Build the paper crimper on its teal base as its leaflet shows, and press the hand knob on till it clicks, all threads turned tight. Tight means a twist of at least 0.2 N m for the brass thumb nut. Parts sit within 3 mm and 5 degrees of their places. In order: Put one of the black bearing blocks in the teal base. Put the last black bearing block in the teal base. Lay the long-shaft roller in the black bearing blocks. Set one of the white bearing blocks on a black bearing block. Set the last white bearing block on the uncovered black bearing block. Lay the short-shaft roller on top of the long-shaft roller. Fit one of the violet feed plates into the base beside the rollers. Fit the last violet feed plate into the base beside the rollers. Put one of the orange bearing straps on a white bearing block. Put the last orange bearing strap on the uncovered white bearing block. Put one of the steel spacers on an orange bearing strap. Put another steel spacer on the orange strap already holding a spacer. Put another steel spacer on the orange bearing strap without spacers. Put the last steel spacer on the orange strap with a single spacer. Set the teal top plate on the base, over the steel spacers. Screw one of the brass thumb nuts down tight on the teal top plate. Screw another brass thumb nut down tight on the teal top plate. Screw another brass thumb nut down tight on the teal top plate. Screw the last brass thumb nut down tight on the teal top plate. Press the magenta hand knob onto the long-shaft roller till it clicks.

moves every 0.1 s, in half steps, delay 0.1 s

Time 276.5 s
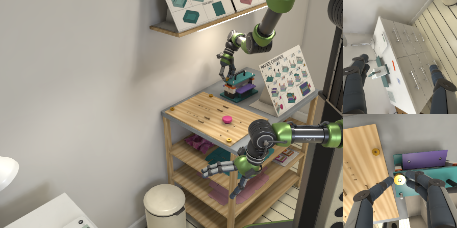C533 R571719691503600505571494570026t500478645i512521646m488521646e594639618 L529704452424564499564576501126t500575645i512426647m488426647e647651454

R502496494496368499500
R504496495497372497500
R504496495498376499500
R504496495498376499500
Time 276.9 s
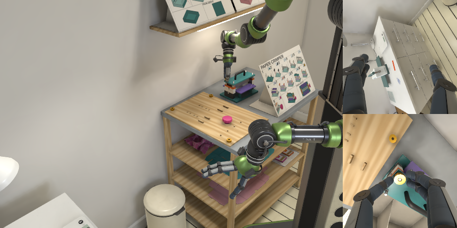C533 R571719691499600505501495600026t500478646i512521646m488521646e589631626 L529704452424564499564576501126t500575645i512426647m488426647e647651454

R503498497500374497500
R503498497500372497500
R503498497501368498500
R503498500501362498500
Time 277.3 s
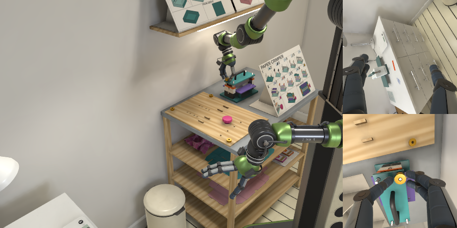C533 R571719690497600504435495575026t500478646i512521646m488521646e585633624 L529704452424565499564576501126t500575645i512426647m488426647e647651454

R503498500500360497500
R503498500500358497500
R503498500501358498500
R501498498501356498500
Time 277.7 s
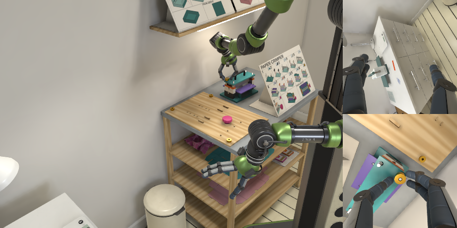C533 R571719691495600501401495516026t500478646i512521646m488521646e585641613 L529704452424565499565576501126t500575645i512426647m488426647e647651454

R501498498503356500500
R500498500503356500500
R500500500503358500500
R500500500503362500500
